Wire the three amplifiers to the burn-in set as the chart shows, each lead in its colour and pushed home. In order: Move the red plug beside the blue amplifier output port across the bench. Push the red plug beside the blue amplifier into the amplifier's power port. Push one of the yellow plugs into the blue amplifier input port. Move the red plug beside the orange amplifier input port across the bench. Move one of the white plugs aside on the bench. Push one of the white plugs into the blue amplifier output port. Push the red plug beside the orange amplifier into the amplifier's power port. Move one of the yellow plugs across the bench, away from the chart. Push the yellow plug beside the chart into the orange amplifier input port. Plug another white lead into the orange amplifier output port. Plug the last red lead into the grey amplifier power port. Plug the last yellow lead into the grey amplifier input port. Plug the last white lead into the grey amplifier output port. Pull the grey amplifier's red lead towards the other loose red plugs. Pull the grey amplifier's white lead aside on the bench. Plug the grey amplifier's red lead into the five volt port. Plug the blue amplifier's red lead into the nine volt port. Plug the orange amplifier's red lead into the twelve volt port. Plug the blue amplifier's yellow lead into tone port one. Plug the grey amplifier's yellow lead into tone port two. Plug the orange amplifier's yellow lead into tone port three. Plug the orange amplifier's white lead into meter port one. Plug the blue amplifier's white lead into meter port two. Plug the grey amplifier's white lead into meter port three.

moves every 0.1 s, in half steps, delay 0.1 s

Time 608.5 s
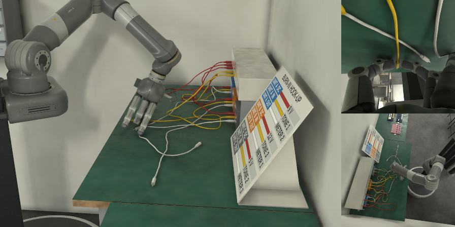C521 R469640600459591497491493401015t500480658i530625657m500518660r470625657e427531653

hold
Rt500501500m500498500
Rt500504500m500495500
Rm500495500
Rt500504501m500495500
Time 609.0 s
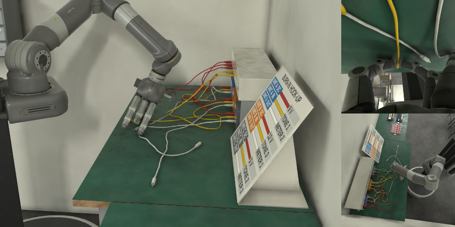C521 R469640600459591497491493401011t500481657i530625656m500515660r470625657e427531653

Rt500504501m500495500
Rm500495500
Rt500504500m500495500
Rt500501499i500499501m500497498
Rt500503498i500496503m500494496r500497503
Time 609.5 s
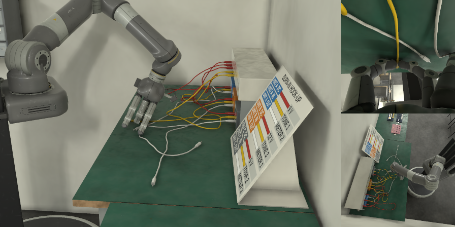C521 R470640600459591497491493401003t500484658i530625656m500510661r470625657e427530653

R498502499t500504498i500495504m500493496r500495505
R501498498t500505498i500493506m500492496r500494505
R506490499r500497503
R510484500t500506497i500493506m500491495r500499501
R513482500i500493505m500490494
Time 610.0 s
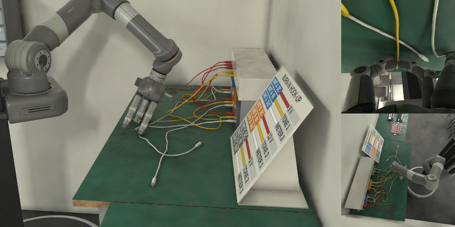C521 R470638599459591497491492401002t500484658i530620661m500510661r470617664e427530653

R514480498t500507496i500494504m500489494r500500499
R510482497i500492505m500488493r500497502
R506486499t500508496i500492505r500495504
R503492500t500508495i500492505m500487492r500492505
Rt500509495i500492505m500486492r500492505
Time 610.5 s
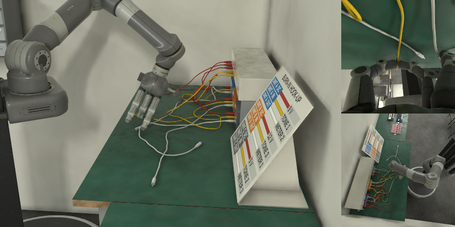C521 R473634599459591497491493401002t500484658i530608669m500510661r470615666e428527651

Ri500492504r500493504
Ri500492504r500492505
Ri500493504r500492505
Ri500495503r500493504
hold
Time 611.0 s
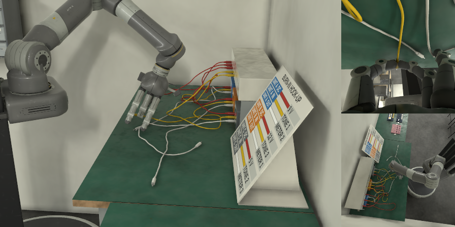C521 R473634599459591497491493401002t500484659i530597675m500510661r470601674e428527651

hold
hold
R499496504498492499500i500499500r500498501
R501492508497484498500
R502486514496476495500
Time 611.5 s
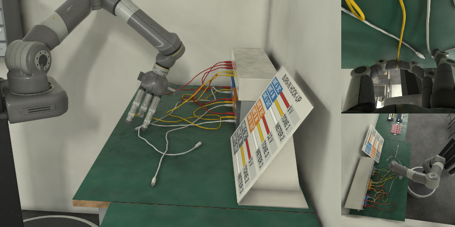C521 R473633600460591495495492400002t500484659i530595676m500510661r470598675e427527651

R503484520495468494500
R500480523493458490500
R500476523492450487500
R502472521494444485500e411478518
R504472518495438484500r500499500e404474511
